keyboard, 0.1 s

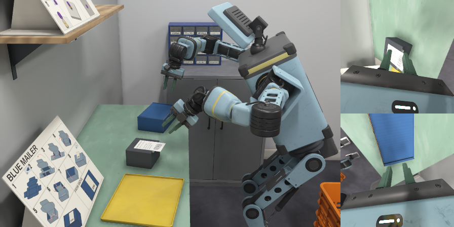R -12 580 1801, -23 97 7, -94 -24 23, 30. L -11 610 1366, -68 70 19, 68 71 -19, 30. Base. Camera 751, 0 37 93, 100 0 0

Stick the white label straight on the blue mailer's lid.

L> d4 f2 s19
